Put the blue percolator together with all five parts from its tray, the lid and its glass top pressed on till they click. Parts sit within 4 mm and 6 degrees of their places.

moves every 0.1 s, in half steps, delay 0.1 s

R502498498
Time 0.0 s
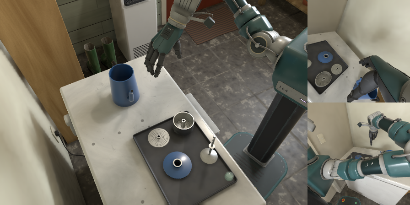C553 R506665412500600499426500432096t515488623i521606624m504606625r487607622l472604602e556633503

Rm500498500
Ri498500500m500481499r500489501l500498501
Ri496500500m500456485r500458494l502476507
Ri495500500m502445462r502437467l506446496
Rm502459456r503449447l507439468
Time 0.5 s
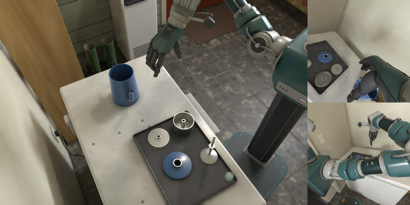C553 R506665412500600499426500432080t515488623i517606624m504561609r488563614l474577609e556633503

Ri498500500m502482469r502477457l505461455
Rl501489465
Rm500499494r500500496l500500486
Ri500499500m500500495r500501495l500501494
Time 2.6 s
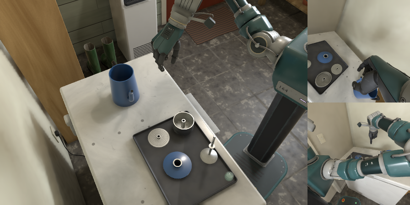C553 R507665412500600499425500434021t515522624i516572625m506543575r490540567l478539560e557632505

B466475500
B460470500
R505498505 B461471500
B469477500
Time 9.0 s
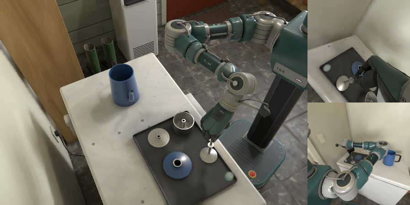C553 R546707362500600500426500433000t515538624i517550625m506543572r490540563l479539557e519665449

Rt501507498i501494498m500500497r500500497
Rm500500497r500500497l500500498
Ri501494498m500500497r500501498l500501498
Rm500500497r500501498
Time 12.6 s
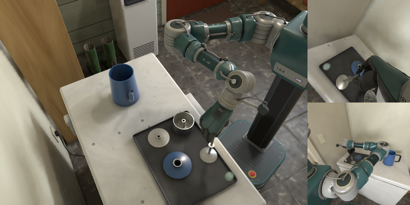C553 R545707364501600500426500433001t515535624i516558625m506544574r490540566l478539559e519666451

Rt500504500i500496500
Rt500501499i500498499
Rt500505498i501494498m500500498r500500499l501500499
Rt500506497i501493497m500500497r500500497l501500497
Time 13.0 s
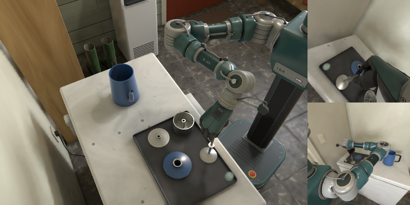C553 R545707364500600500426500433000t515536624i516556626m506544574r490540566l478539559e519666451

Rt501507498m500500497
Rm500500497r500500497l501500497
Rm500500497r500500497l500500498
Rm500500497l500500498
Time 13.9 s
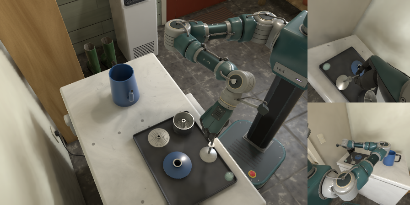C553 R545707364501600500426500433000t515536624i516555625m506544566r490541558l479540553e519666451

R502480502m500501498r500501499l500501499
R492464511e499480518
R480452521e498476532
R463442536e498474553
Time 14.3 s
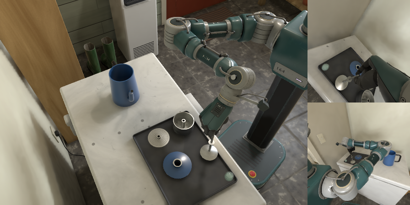C553 R543701366500600500426500433000t515536624i516555625m506545564r490541558l478541552e518662454

R451440548502502500500
R439436558500504500500
R432438563500506500500
R428442568500506500500
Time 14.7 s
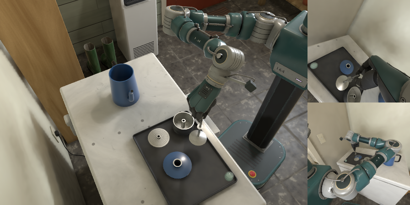C553 R530689377501600500424500435000t515536624i516555625m506545564r490541558l478541552e518659469

R429444568502508502500
R427448568502510502500e513490572
R427448568500512500500
R426450570500512500500
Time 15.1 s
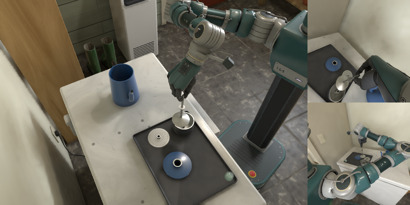C553 R516679390500600500421500439000t515536624i516555625m506545564r490541558l478541552e520658481

R426452572500514500500
R424454569502514502500
R424456569502514502500
R424456571502514502500
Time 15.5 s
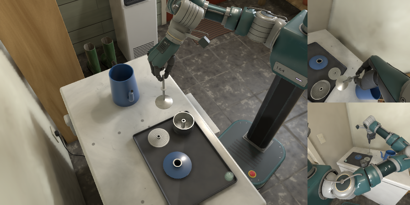C553 R498668406500600500415500448000t515536624i516555625m506545564r490541558l478541552e524658493

R423458573500514500500e514496533
R422462573500514500500
R422466573500514502500
R422470573500514502500
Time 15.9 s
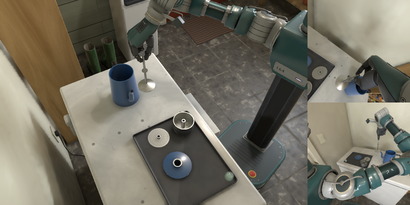C553 R481661422500600500410500456000t515536624i516555625m506545564r490541558l478541552e526657499

R421474575502512502500
R424484571502512502500
R431496567500510502500
R446510553500508502500
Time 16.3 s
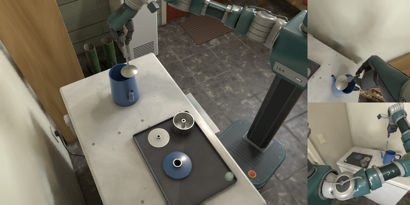C553 R465658436500600500407500464000t515536624i516555625m506545564r490541558l478541552e527657500

R461520537500506500500e504504511
R478520520502506500500e506504511
R492514509
R502508502500502502500
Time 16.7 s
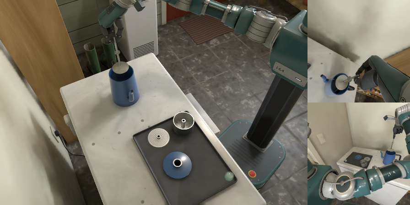C553 R459661442500600500405501467000t515536624i516555625m506545564r490541558l478541552e527658502

hold
hold
hold
hold
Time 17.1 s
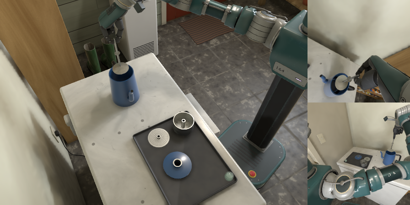C553 R459662442500600500405500468000t515536624i516555625m506545564r490541558l478541552e528659503

R504518499
R504540501500500502500
R504566503498500502500
R503582505498500502500
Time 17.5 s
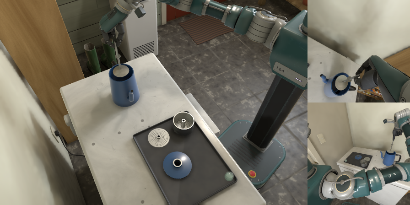C553 R459670442499600500405499468000t515536624i516555625m506545564r490541558l478541552e529662506

R504592503
R504594501
R504594499
R504592499
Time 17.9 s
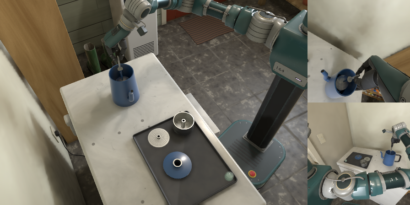C553 R459689443499600499405499468000t515536624i516555625m506545564r490541558l478541552e533667512

R504580501
R504568501
R504546501
R504530499
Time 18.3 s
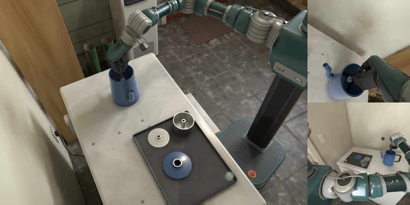C553 R459704443499600499405499468000t515536624i516555625m506545564r490541558l478541552e535669515

R504520499
R502516500
R502510500
hold
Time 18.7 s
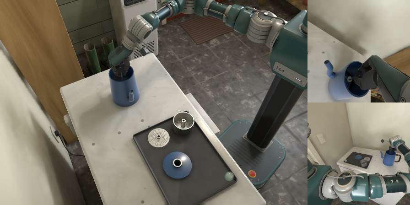C553 R459708443499600499405499468000t515536624i516555625m506545564r490541558l478541552e535670516

hold
R504498501500498500500t501505499i501496499r500501500
R502498500500496500500t500502500i500499500
Rt500499500i500501500r500499500
R502496498t500498500r500499500
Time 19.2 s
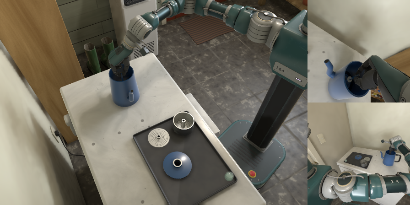C553 R458708443499600499406499466000t515536624i516556625m506545564r490542558l478541552e535670516

R504482499t500498500i500502500
R509462498t500498500
R525448484500498502500t500495500i499507500m500500502r500500501l500500501
R547446468t500489500i499512500m500499505r500499504l501498503
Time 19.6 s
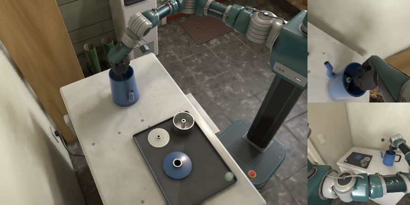C553 R460702442499600499406498466004t515533624i516559625m506545564r490541558l478541552e535669515

R568462451500498500500i499512500m500500504
R584484440500496498500t500493500m500499506l501498503
R591502435500494498500i500504500m500499505r500500502l500499503e496494491
R591512435500492500500r500500502l500500502e496492489
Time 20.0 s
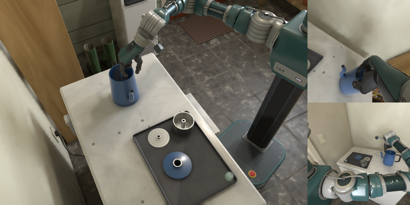C553 R473697432499600499407498464019t515523624i515570625m506544570r490540561l479539556e534669514

R591516435500492500500m500500502r500500502l500500502
R591520435500490498500m500500502r500500502l500500502
R589526437500488498500r500500502
R588530439500488498500r500500502
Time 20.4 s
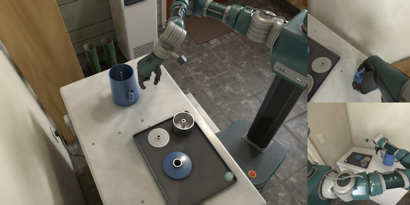C553 R491701419499600499409499458020t515522624i515572625m506543574r490540564l479539558e532668511

R588534439502488498500l500500501
R587538439502490500500e477500457
R582546440500490500500
R579552445500490498500
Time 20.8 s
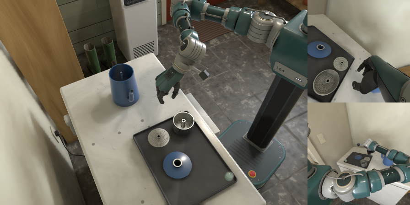C553 R509709406499600500413499451020t515522624i515572625m506543574r490540566l478539559e527669503

R569562454500492498500
R556566461500494500500
R535560476500494500500
R516544491
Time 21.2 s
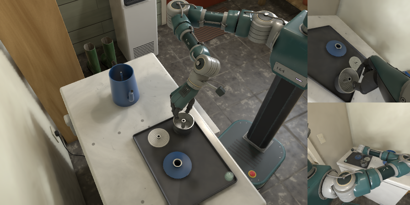C553 R522722397499600500416500446020t515522624i515572625m506543574r490540566l478539559e522672492

R506524499
hold
hold
hold
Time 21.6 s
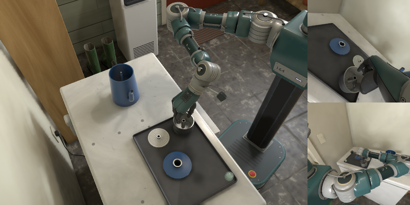C553 R523726396500600500416500445020t515522624i515572625m506543574r490540566l478539559e522674491

hold
R502506502t500505500i499495500
R501514504
R501520504i500495500
R502522502t500504500i500495500
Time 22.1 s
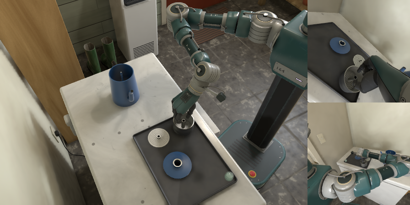C553 R522729397500600500416500445013t515527624i515567625m507543574r490540566l478539559e522675491

R504522501t500504500i500495500
R504518501t500504500i500495500
R504510501t500504500i501494500
R502504500t500504500i501494500
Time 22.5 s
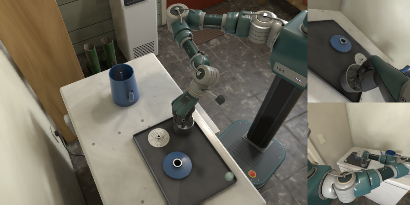C553 R523733397500600500416500445006t515531624i515561626m506543574r490540566l478539559e522677491

Rt500504500i501494500
Rt500501499i500497499
Rt501506498i501494497m500500498r500500499l501501499
Rt501507498i501493497m500500497r500500497l501501497
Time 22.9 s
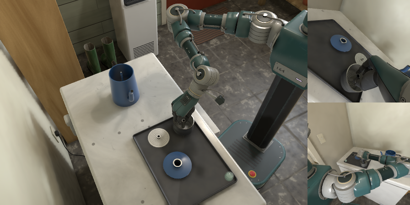C553 R522733397500600500416500445004t515532624i516559626m506543574r490540566l478539559e522677491

Rt501508498m500500497
Rm500500497r500500497l500500497
Rm500500497r500500497l500500498
Ri501493498m500500497l500500498
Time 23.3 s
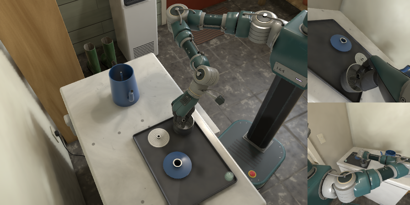C553 R522733397500600500416500445003t515533624i516558625m507544570r490540562l479539556e522677491

R504496499m500500497r500500497l500501498
R502482500
R502464500m500500497r500501498l500501498
R499440504e502474513
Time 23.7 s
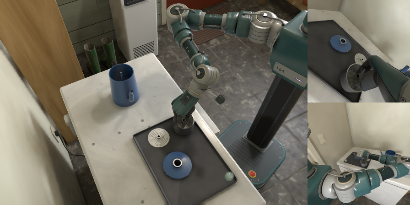C553 R522729397500600500416500445003t515533624i516558625m507544567r490540559l479541553e522676492

R495418505e502464513
R486404512500502500500t500507498m500501498r499501499e507464518
R474400520e511468526
R460404529500504500500
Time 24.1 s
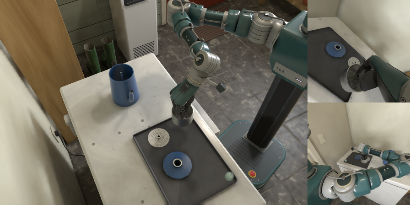C553 R519711399500600500416500446004t515533624i516558625m507545564r490541558l478541553e523669495

R450412538500506500500
R441424546500508500500
R432434550500510500500
R425446555502510500500
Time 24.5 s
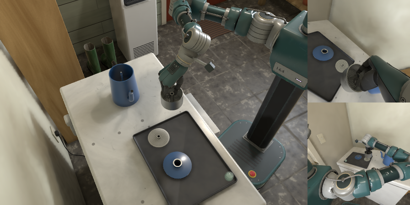C553 R508696407500600499414500450004t515533624i516558625m507545564r490542558l478541553e526666501

R422456557502510500500
R418466558500512500500
R416472560500512502500
R415480562500512502500e516500525
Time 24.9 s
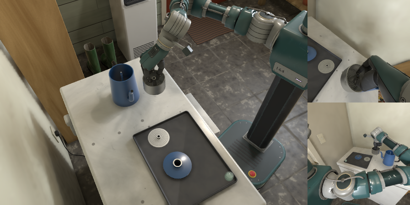C553 R489688421500600500409500458004t515533624i516558625m507545564r490542558l478541553e530666508

R415486562500510502500e514500523
R415492564500510500500e511500516
R415500562500510500500e508502512
R422504557502508502500
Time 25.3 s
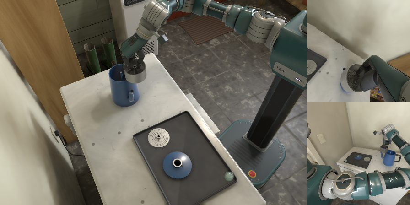C553 R471686434501600500407501464004t515533624i516558625m507545564r490542558l478541553e532666511

R432508550502506502500
R450510538500504502500
R469512525500504502500
hold
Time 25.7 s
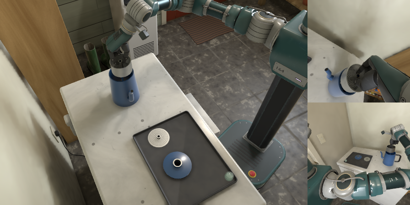C553 R459689442500600500406500467004t515533624i516558625m507545564r490542558l478541553e532666512

R500502502
hold
hold
hold
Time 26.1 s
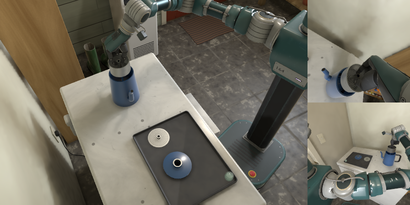C553 R458689442500600500405500468004t515533624i516558625m507545564r490542558l478541553e532666512

R504508501
R506518503500500502500
R506522503
R504520501
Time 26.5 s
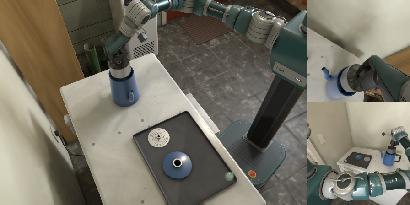C553 R459692443499600500405499468004t515533624i516558625m507545564r490542558l478541553e533667513

R503524496
R502530498
R504542501498500500500
R504552501
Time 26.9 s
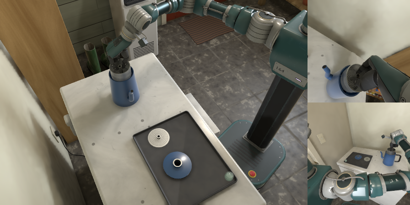C553 R459699443499600500405499468004t515533624i516558625m507545564r490542558l478541553e534668514

R504556501
R504550499
R504536499
R504522499
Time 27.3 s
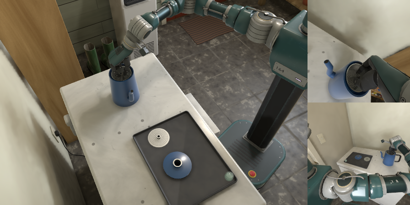C553 R459710443499600499405499468004t515533624i516558625m507545564r490542558l478541553e535670516

R502510500
R502502500
hold
hold
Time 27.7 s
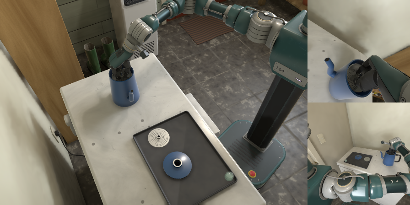C553 R459711443499600499405499468004t515533624i516558625m507545564r490542558l478541553e535670516

R504498501500498500500t500503499i500497499
R504498501500496500500t501500500i500499500
R502498500500496500500t500499500i500501500
R502494498t500498500i500502500
R504478499t500498500i500502500
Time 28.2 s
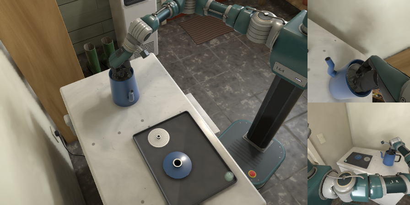C553 R459711443499600499406499466006t515532624i516559626m507545564r490542558l478541553e535670516

R505458497t500497500i500503500
R513438482t500492500i499510500m500500502r500500502l500499502
R525428464t500492500i499510500m500497504r500500504l501498503
R544442437502498500500m500498505r500499503l501499505
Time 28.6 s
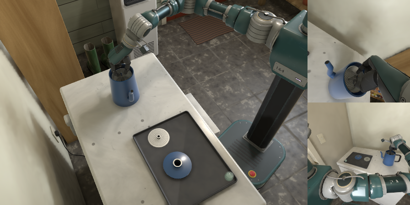C553 R460702441499600499406499466015t515526624i515566626m507545565r490541559l478540554e533669514

R558468417502496500500m500500503r500500502e478488465
R564490404500494500500i500501500m499501506r500500502l500500503e475486459
R565502402500494500500m500500503r500500502
R564514404500492500500m500500502r500500502l500500502
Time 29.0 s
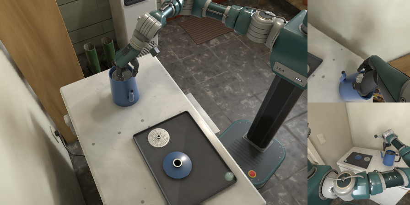C553 R471696423499600499407499463021t515522624i515572626m506543571r490541562l479539558e528666506

R564524406500490500500m500500502r500500502
R561534410500490498500r500500502
R561544412500490498500
R556554417500490500500r500499501
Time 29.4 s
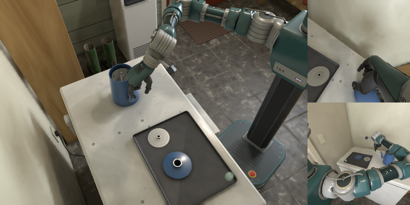C553 R483702404500600500410500457021t515522624i515572626m506543574r490541565l478539560e523668494

R553566422500490500500e483512448
R547578433500492500500
R539588444500492500500
R530596461500492500500
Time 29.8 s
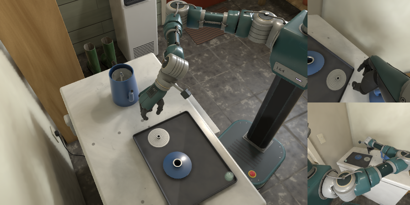C553 R493716389500600500413500451021t515522624i515572626m506543574r490540566l478539560e520672484

R519594475498494500500
R512574488498496500500
R507552495
R504526499
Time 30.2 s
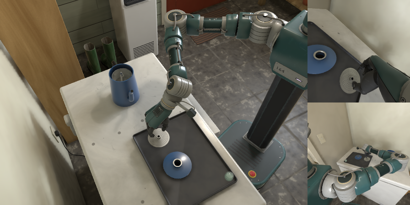C553 R496733384500600500415500448021t515521624i515572626m506543574r490540566l478539560e519677481

hold
hold
hold
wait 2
R502502502t500502500i500496500e500494502
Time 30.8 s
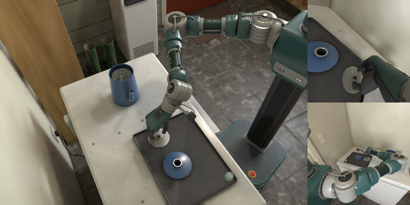C553 R497736384500600500415500448021t515521624i515572626m506543574r490540566l478539560e519679481

R499506504t500505500i500494500
R501512504i500494500
R502516502t500504500i500494500
R502514502t500503500i501494500
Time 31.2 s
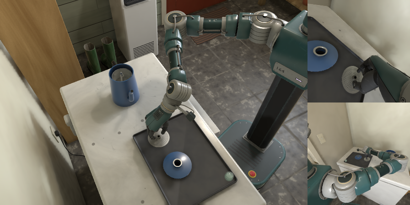C553 R496738385500600500415500448014t515526624i515566626m506543574r490540566l478539560e520679481

R502510500t500503500i501494500
Rt500504500i501494500
Rt499504500i500494500
Rt499504500i500494500
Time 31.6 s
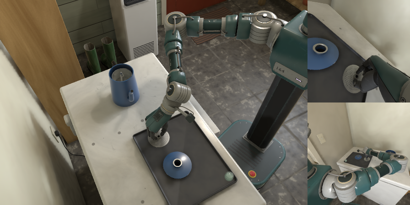C553 R496740385500600500415500448007t515529624i516559626m506543574r490540566l478539560e520679481

Rt500502500i500496499
Rt501506498i501492497m500500498r500500498l501500498
Rt501507498m500500497r500500497
Rt501510497i501491497m500500497r500500497l501500497
